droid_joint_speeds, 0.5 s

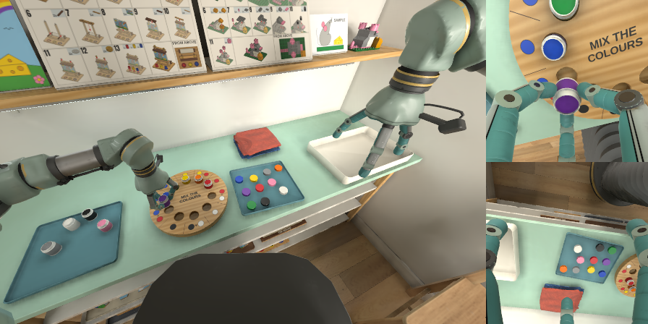R joints 111 56 -82 108 -125 141 91, 423 -306 1114, 0 0 -100, 0 100 0, 142, tips 0 -82 147, 71 41 147, -71 41 147. L joints 79 55 -86 113 -132 106 -34, 448 277 872, 0 0 -100, 53 -85 0, 28, tips 0 22 146, 19 -11 146, -20 -11 146. Torso joints 341. Base. Camera 108 -1 1380, 72 -1 -69, -1 -100 0

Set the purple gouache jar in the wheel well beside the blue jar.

[0.00, 0.00, 0.00, 0.00, 0.00, 0.00, 0.00, 0.00, 0.000, 0.000, 0.000, 0.000, 0.000, 0.000, 0.000, 0.000, 0.000, -0.17, -0.02, -0.03, -0.06, -0.07, -0.16, 0.05, 0.91, 0.000, 0.000, 0.000, 0.000, 0.000, 0.000, 0.000, 0.000, 0.000, 0.000, 0.000, 0.000, 0.000]
